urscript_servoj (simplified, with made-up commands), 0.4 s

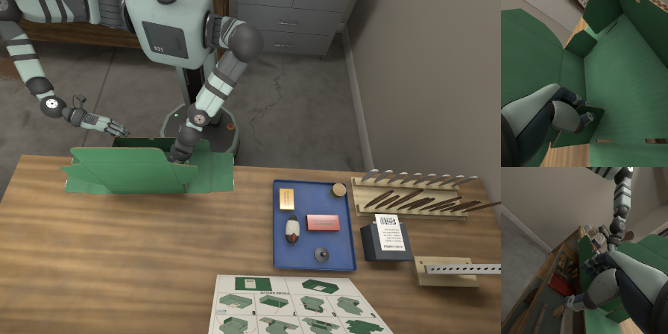R joints 122 45 25 107 -18 -38 -97, 440 -112 859, -1 42 -91, 1 91 42, 58, tips 12 4 105, 18 74 106, 3 74 105, -11 75 102. L joints 132 22 25 105 8 2 -60, 558 130 856, 16 11 -98, -69 72 -3, 0, tips 14 -34 102, 17 -44 105, 3 -41 102, -10 -39 100. Torso joints 631. Base. Camera 839 398 1687, -42 -1 -91, -20 98 7
right: servoj([2.1380, 0.7782, 0.4318, 1.8607, -0.3103, -0.6594, -1.6943])
right: rq_move(73)
right: set_thumb([0.012, 0.004, 0.105])
right: set_index([0.018, 0.074, 0.106])
right: set_middle([0.003, 0.074, 0.105])
right: set_ring([-0.011, 0.075, 0.102])
left: servoj([2.3038, 0.3868, 0.4298, 1.8339, 0.1312, 0.0277, -1.0497])
left: rq_move(255)
left: set_thumb([0.014, -0.034, 0.102])
left: set_index([0.017, -0.044, 0.105])
left: set_middle([0.003, -0.041, 0.102])
left: set_ring([-0.010, -0.039, 0.100])
set_torso([0.631])
set_base([0.000, 0.000, 0.0000])

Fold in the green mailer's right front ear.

right: servoj([2.1578, 0.7965, 0.4319, 1.8477, -0.3145, -0.6812, -1.6761])
right: rq_move(71)
right: set_thumb([0.013, 0.005, 0.104])
right: set_index([0.018, 0.075, 0.106])
right: set_middle([0.003, 0.075, 0.105])
left: servoj([2.2775, 0.3829, 0.4255, 1.8285, 0.1275, 0.0289, -1.0547])
left: set_thumb([0.019, -0.067, 0.081])
left: set_index([0.015, -0.020, 0.091])
left: set_middle([0.004, -0.034, 0.099])
left: set_ring([-0.010, -0.038, 0.100])
set_torso([0.630])
set_base([0.000, 0.000, -0.0001])
